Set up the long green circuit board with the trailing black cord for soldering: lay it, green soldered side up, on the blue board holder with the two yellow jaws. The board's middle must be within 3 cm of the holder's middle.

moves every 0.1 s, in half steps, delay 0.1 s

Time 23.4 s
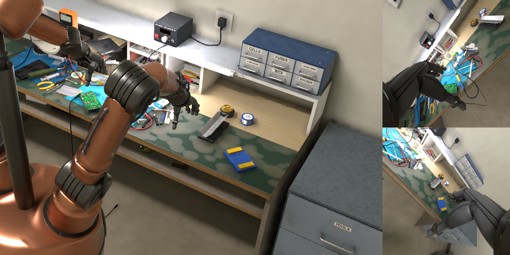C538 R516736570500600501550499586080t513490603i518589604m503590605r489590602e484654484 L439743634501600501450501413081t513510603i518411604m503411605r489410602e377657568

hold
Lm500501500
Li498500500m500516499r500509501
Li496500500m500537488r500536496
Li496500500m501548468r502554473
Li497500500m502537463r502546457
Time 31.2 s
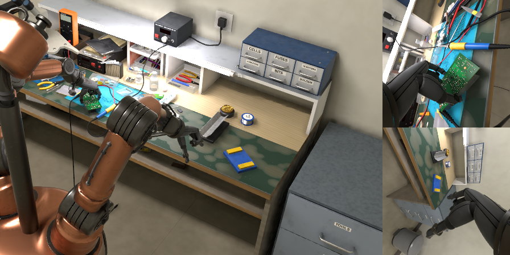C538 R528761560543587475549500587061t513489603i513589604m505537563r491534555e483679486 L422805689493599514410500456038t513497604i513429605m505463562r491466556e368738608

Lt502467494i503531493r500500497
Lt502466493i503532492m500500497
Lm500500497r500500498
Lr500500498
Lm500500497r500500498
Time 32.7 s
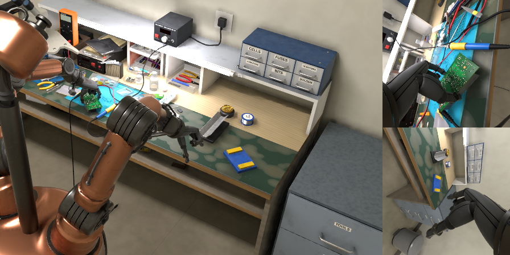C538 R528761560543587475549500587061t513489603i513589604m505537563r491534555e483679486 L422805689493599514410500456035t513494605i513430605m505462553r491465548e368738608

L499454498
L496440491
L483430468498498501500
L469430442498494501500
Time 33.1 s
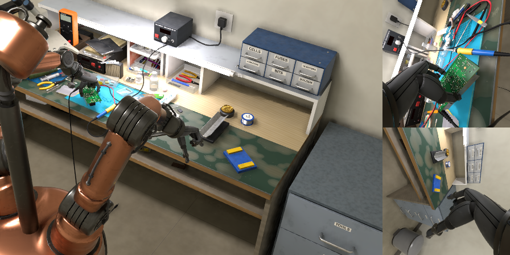C538 R528761560543586475549501587061t513489603i513589604m505537563r491534555e483679486 L421794687493599514410500455035t513493605i513430605m505462553r491464547e367733607

L457448421500490500500
L455470407500490500500
L459480402498488501500
L473484401497488499500
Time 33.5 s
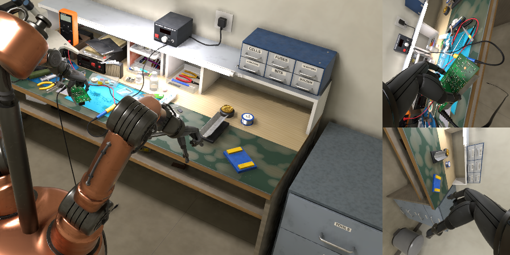C538 R528761560543587475549500587061t513489603i513589604m505537563r491534555e483679486 L412785669492599514414500449035t512493604i513430605m505462553r491464547e356712595

L501488401498488501500
L531490402498488501500
L554492419498488501500e553446460
L563496436499488503500e564458470
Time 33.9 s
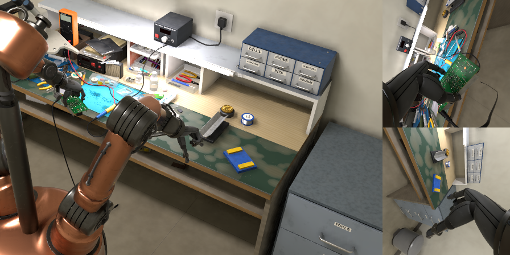C538 R528761560543587475549500587061t513489603i513589604m505537563r491534555e483679486 L415782648491599513419500441035t512493604i513430605m505462553r491464547e357695581

L570498446499488503500e577466475
L573496451500488500500e582472475
L577496454500488500500e580478476
L585496451500486500500e578484477
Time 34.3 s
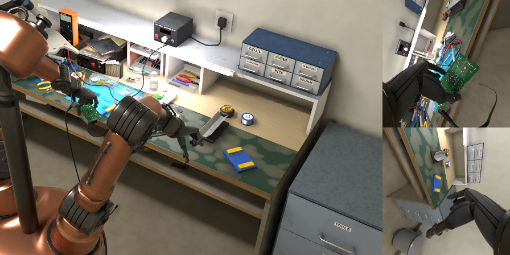C538 R528761560543586475549500587061t513489603i513589604m505537563r491534555e483679486 L430782637490599511424500435035t512493604i513430605m505462553r491464547e373687575

L591496449502486499500e572492481
L598498449502486499500e568500486
L598500452500486500500e572506489
L601500460500486500500e575514491
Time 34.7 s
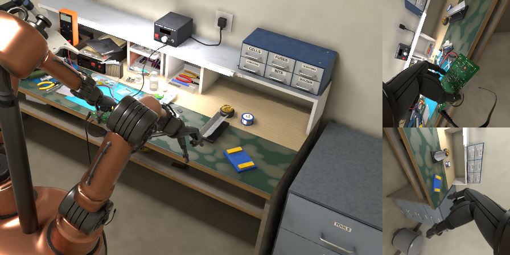C538 R528761560543586475549500587061t513489603i513589604m505537563r491534555e484678486 L450782626489599510431500428035t512493604i513430605m505462553r491464547e389685571

L605502471500486500500
L607506487500486500500
L605508503500488500500
L601510522500488500500
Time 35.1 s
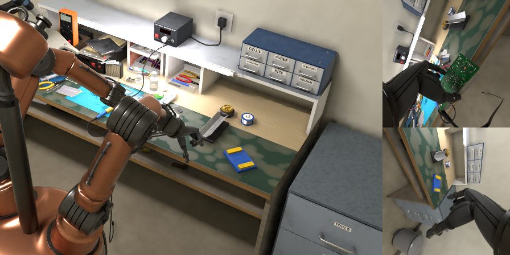C538 R528761560543586475549500587061t513489603i513589604m505537563r491534555e483679486 L473783621487599509439500421035t512493604i513430605m505462553r491464547e406690570

L596512537500488500500
L594518548500490500500
L588526550500492500500
L570544545501492497500
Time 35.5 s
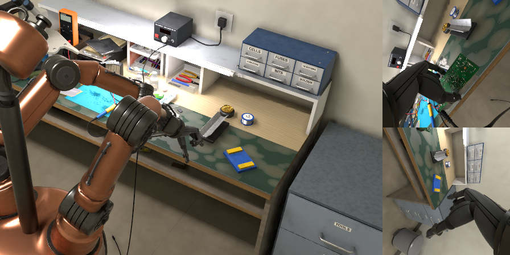C538 R528761560544586475549500587061t513489603i513589604m505537563r491534555e483679486 L495787630486599507446499416035t512493604i513430605m505462553r491464547e422704575

L550560536501492497500
L530560523
L513548513
L504534507
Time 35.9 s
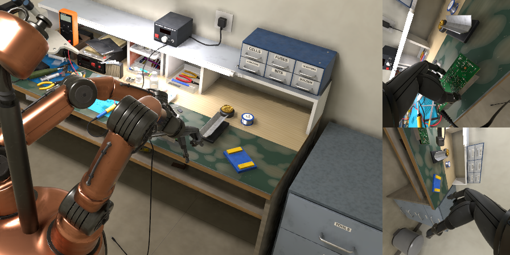C538 R528761560543587475549500587061t513489603i513589604m505537563r491534555e483679486 L504799636486599506450499413035t512493604i513430605m505462553r491464547e434723579

L501524504
L501510502
hold
hold
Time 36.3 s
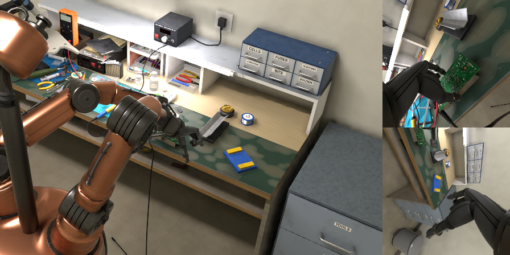C538 R528761560543587475549500587061t513489603i513589604m505537563r491534555e483679486 L505804637487599507450499413035t512493604i513430605m505462553r491464547e435727580

hold
hold
hold
hold
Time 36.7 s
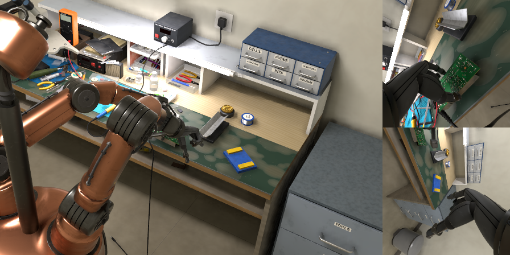C538 R528761560543587475549500587061t513489603i513589604m505537563r491534555e483679486 L505804637487599507450499414035t512493604i513430605m505462553r491464547e435727579

hold
hold
L500504500
L500508500
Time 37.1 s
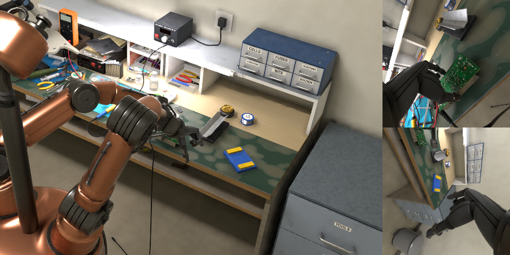C538 R528761560543587475549500587061t513489603i513589604m505537563r491534555e483679486 L505804637487599507450499414035t512493604i513430605m505462553r491464547e435727579

L498508501
L497506499t503467493
L499508498
L502510499
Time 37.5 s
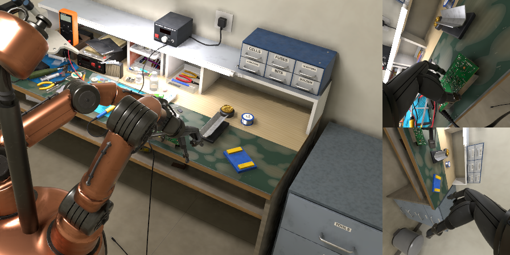C538 R528761560543587475549500587061t513489603i513589604m505537563r491534555e483679486 L505806637487599507450499414035t512493605i513430605m505462553r491464547e436727580

L500498500
hold
hold
hold
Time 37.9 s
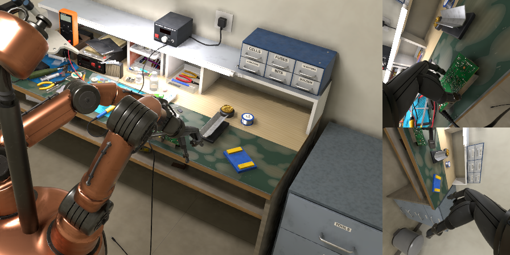C538 R528761560543587475549500587061t513489603i513589604m505537563r491534555e483679486 L505806637487599507450500414035t513494604i513430605m505462553r491464547e436728579

hold
hold
hold
hold
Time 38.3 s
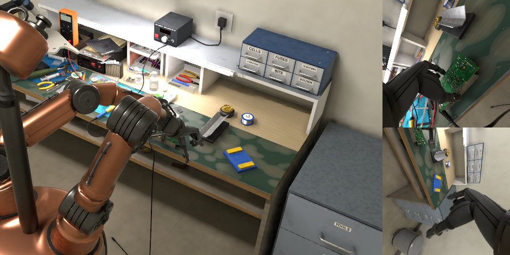C538 R528761560543587475549500587061t513489603i513589604m505537563r491534555e483679486 L505806637487599507450500414035t513494604i513430605m505462553r491464547e436728580

hold
hold
Lt502478498i502522497
L499498498t500495500i500505500
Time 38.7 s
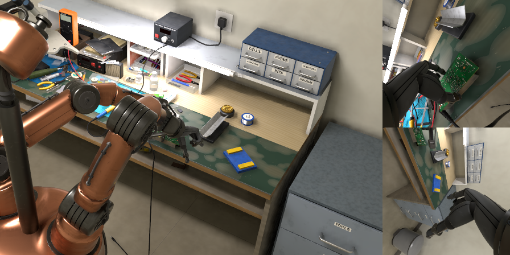C538 R528761560543587475549500587061t513489603i513589604m505537563r491534555e483679486 L505806637487599507450500414035t513494604i513430605m505462553r491464547e436728580

L499496498t500502500i500498500
Lt500503500i500497500
L500494500t500506500i500494500m500500501r500500501
L500492500t500515498i500483498m500501504r500501504
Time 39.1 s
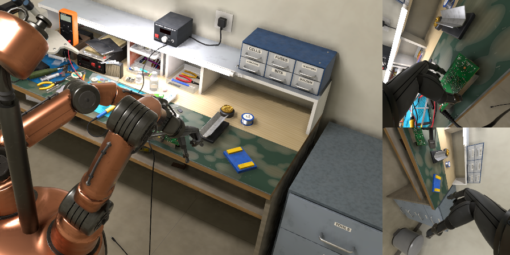C538 R528761560543587475549500587061t513489603i513589604m505537563r491534555e483679486 L505806637487599507450499414040t513497605i513426605m505462553r491464547e436727579

L500486500i500486499m500500505r500502505
L500474500t500509499i500491499m500500505r500502506
L497456499t500502500i500499500m500500505
L490444499m500501504r500500503
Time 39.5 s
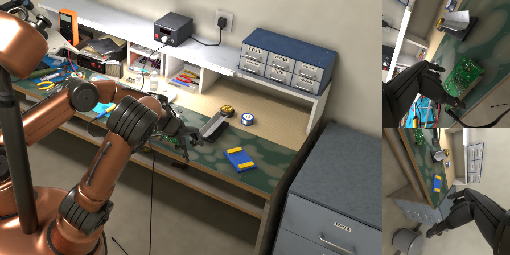C538 R528761560543587475549500587061t513489603i513589604m505537563r491534555e483679486 L505801637487599507450499414061t513511603i513412604m505463558r491466553e435726579

L466436503m500501503r500500502
L439436509
L418450514m500500501
R498500504 L406470514
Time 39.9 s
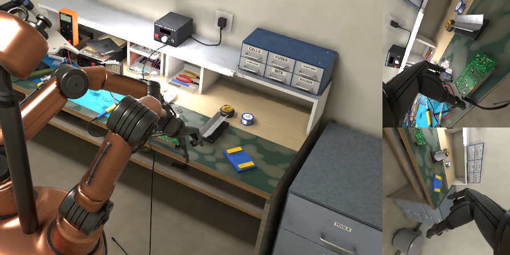C538 R528761560543587475549500587061t513489603i513589604m505537563r491534555e483679486 L495788639487599507450500414059t513509604i513412604m505464562r491466555e428714579

R489506524 L402484515
R480512547 L400490516500498500500
R472518569 L400490516
R464522584 L401490513
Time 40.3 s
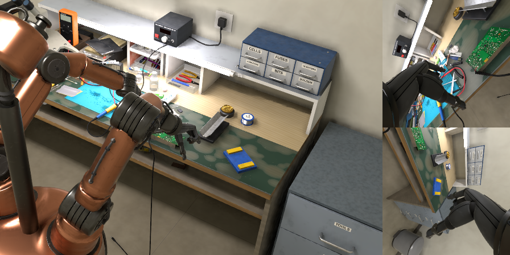C538 R525763567543587475549501587061t513489603i513589604m505537563r491534555e485679491 L474784641487599507450500413059t513509604i513412604m505463562r491466555e414701579

R460526589 L401490513e433468501
R461530590 L402490515
R461530590 L400490516
R461532590 L399490514
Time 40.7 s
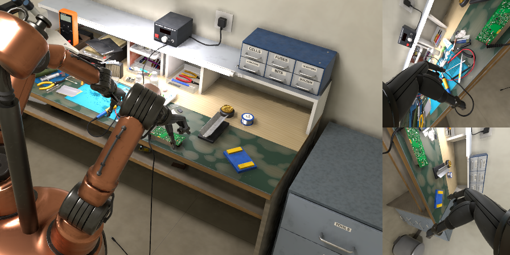C538 R516769587543587475549501587061t513489603i513589604m505537563r491534555e488685510 L452782644487599507450500413059t513509604i513412604m505463562r491466555e399693578

R462534588 L401490513
R462534588 L401492513
R462536588 L401492513
R462538588 L401490513
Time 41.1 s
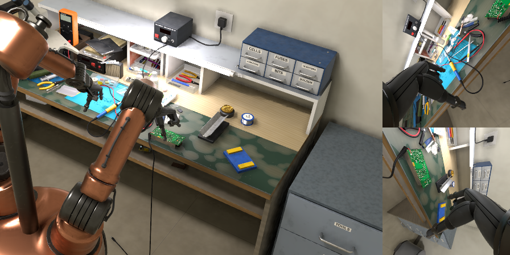C538 R508777607543587475550501587061t513489603i513589604m505537563r491534555e486694529 L430781647487599507450500413059t513509604i513412604m505463562r491466555e386688576

R465536581502500499500 L403490514
R468534574 L408492513
R475528560 L423492510
R483522543 L442494507
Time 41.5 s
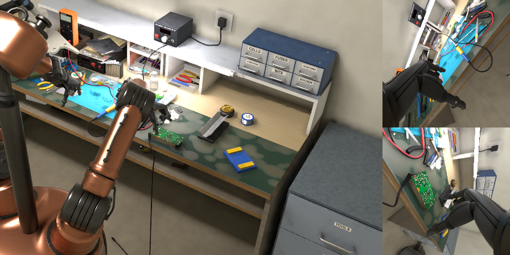C538 R501785624543587475550501587061t513489603i513589604m505537563r491534555e481706545 L409779650487599508450500413059t513509604i513412604m505463562r491466555e373686574

R493510522 L471496503
R497502507
hold
hold
